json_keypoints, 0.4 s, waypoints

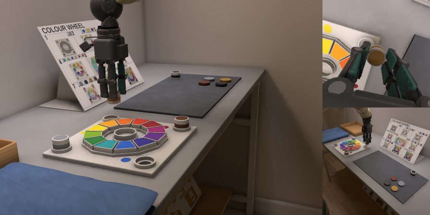R 788 -113 94, 0 -1 -100, 15 -99 1, 35. Camera 143 639 343, 52 -80 -30, -85 -53 -3
{"arm": {"points": [787.9, -111.8, 213.7, 783.9, -85.4, 93.5, 791.9, -140.0, 93.9]}}

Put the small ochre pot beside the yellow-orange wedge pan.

{"arm": {"points": [782.7, -84.9, 190.3, 779.1, -59.5, 70.2, 786.6, -110.5, 70.3]}}
